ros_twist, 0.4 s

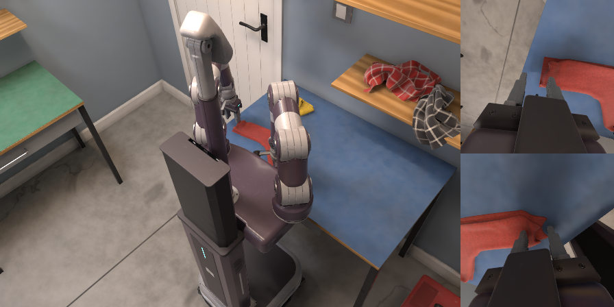R 244 23 783, 6 5 -100, -66 -75 -8, 42. L 334 377 815, 10 2 -99, 20 -98 0, 43. Base. Camera -498 -601 2066, 41 51 -76, 70 -70 -9

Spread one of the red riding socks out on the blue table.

right_twist: {linear: {x: 0.000, y: 0.000, z: 0.000}, angular: {x: 0.00, y: 0.00, z: 0.00}}
right_gripper: {position: 0.042}
left_twist: {linear: {x: -0.001, y: 0.002, z: 0.011}, angular: {x: 0.00, y: 0.02, z: 0.01}}
left_gripper: {position: 0.047}
cmd_vel: {linear: {x: 0.000, y: 0.000}, angular: {z: 0.000}}
